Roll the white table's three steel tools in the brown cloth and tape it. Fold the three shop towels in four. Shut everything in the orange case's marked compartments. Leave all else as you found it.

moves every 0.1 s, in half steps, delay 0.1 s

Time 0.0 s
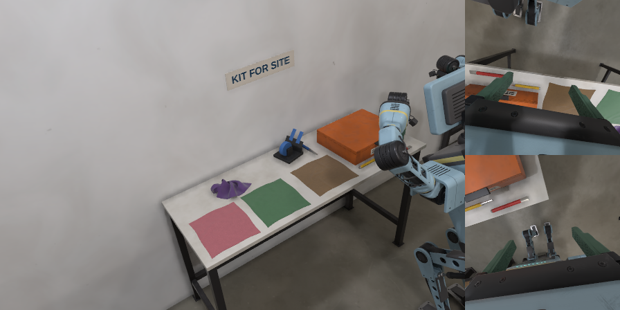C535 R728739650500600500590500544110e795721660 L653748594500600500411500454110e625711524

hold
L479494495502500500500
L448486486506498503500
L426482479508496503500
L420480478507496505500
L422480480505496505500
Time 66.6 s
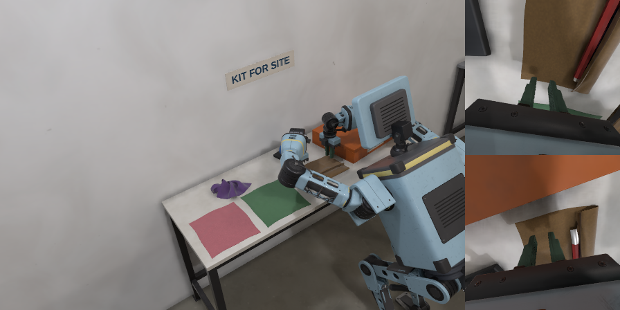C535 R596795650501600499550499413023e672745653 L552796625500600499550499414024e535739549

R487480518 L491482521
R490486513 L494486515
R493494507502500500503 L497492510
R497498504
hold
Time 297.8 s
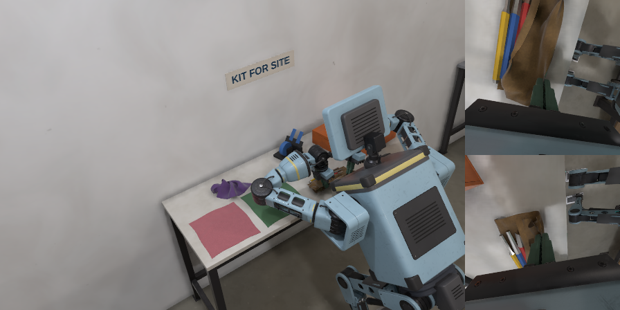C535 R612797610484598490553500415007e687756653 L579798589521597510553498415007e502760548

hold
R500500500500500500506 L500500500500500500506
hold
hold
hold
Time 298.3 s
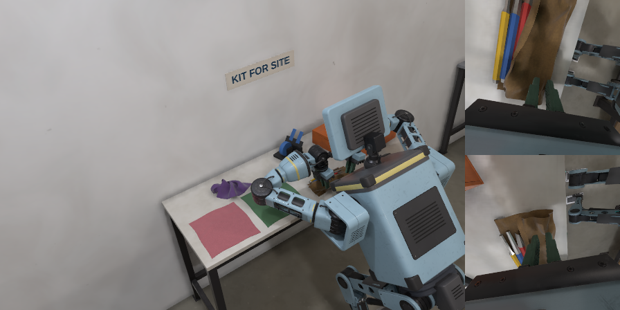C535 R612797610484598490553500415014e687756653 L579798589521597510553498415013e502760548

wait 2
R503482507500500498504 L492480501499500504504
R506464515503502494506 L479462503497502508506
R506462527506502489500 L468462511494504513500
R503474535508504485500 L457474520491504519500
R497488544511504483500 L451486529490504523500
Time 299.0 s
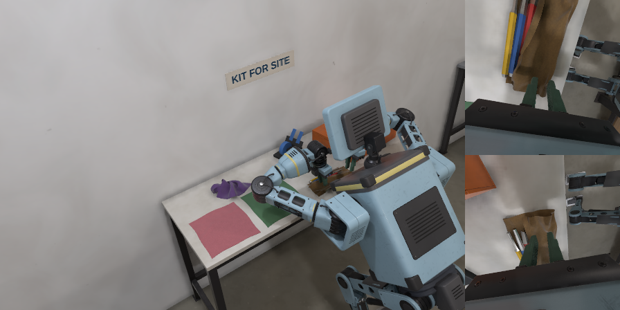C535 R613791614489599493552500414020e685752652 L574791591514599507551499414019e503755549

R495496548509504483500e479480495 L448494533491504521500
R492502551506504487500 L452502537494502515500
R488506551505502493500 L457506540497502510500e506484501
R487510547 L466510537497500506500e505476497
R488510541 L471510532e502488498
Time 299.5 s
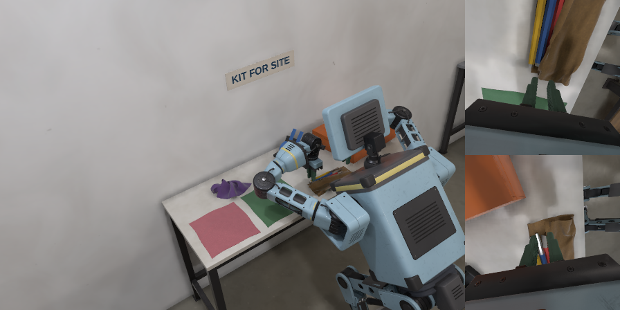C535 R610791627500600499549499413020e682751652 L561791600500600500549500413019e505751551

R491508531 L480508523
R493506519 L488506514
L495502507
R500500502
L500500500
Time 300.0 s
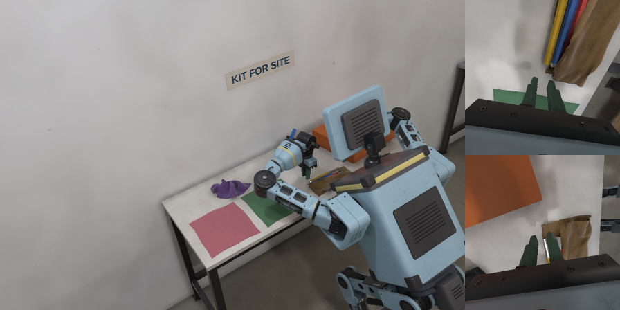C535 R609792633500600500549500413020e682751652 L557793605500600500549500413019e505752551

hold
R500504500 L502504500500500500496
R504524499 L509524497
R507544497 L515544496
R506544499 L512544498
R502530500 L504530499
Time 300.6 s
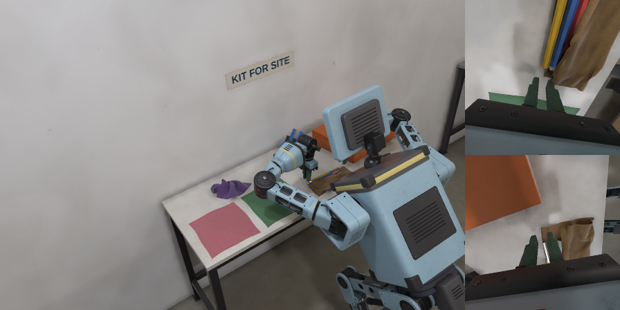C535 R609797633500600500549500413020e683754652 L559798604500600500549500413015e505754552

R500524498 L500524498
R498522498 L500522498
R500514500 L500514500
hold
R500500500
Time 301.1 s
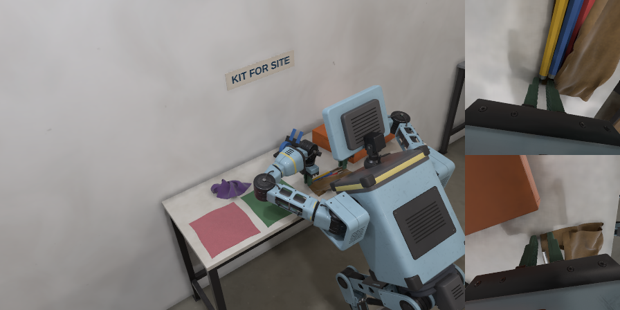C535 R610804633500600500549500413020e683758653 L559804604500600500549500413015e505758552

L500500500
hold
R500502500 L500502500
R500504500 L500504500
R500506500 L500506500
R500506500 L500506500
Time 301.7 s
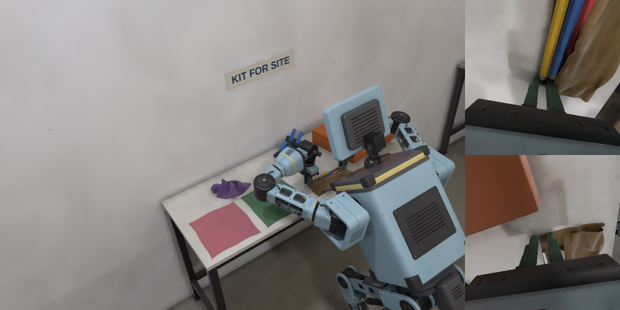C535 R610804632500600500549500413020e683758653 L559804604500600500549500413015e505758552

hold
R500506500500500500494 L500506500500500500497
R500506498
R503504496500500500485 L500506498500500500488
R503504494 L503506496
R503506494 L503506494
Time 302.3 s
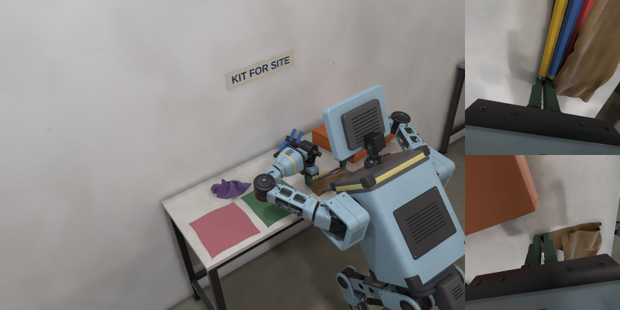C535 R610804632500600500549500413002e684758653 L560805604500600500549500413001e504758552

R505506495 L503506492
R505504495
L501504496
L500504498
hold
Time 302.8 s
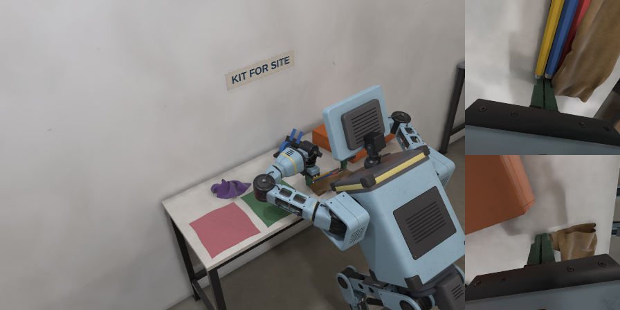C535 R610804631499600500549500413002e684758653 L560804603500600500549500413001e504758552

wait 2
R499502506500500498500 L500504502
R497500510 L497502504500502500500
R494498513500502498500 L495500507
R494498513 L495498509
R494498511 L497498510
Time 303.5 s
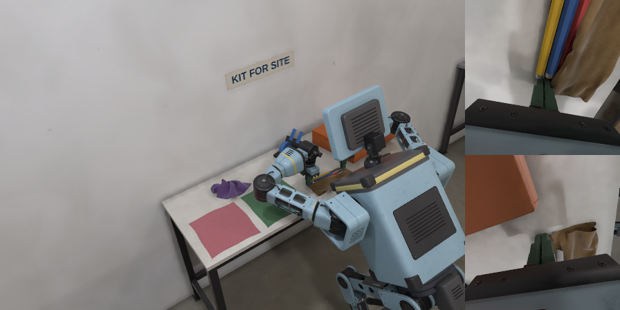C535 R610804633501600500548500412002e683758653 L559804604500600500548500413001e504758552

R494498511 L495496509
R494498511 L494498511
R494496511 L492498513
R496494512 L494498511
R497494510 L495496509
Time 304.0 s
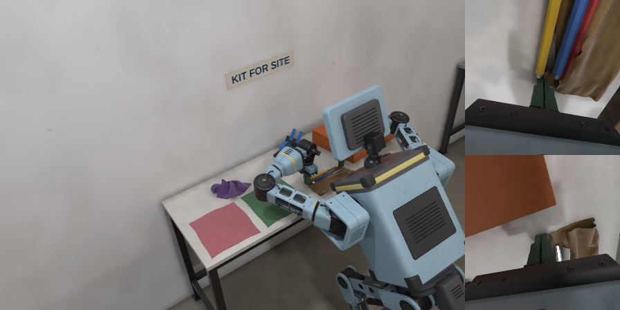C535 R608803636501600500548500412002e682758653 L558804606500600500548500413001e505758553

R497494508 L495494509
R497492506 L495492507
R499490504 L497490506
R499490504 L497488504
R499490504 L497488504
